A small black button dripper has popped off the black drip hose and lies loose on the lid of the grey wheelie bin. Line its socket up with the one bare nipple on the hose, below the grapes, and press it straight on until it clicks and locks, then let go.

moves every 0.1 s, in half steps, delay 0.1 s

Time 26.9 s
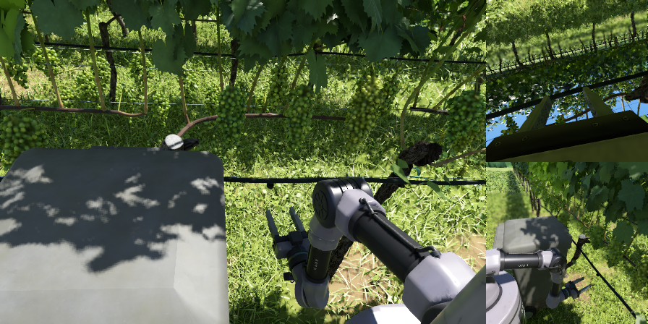C540 R545704433476497597403500476066e561627371

done
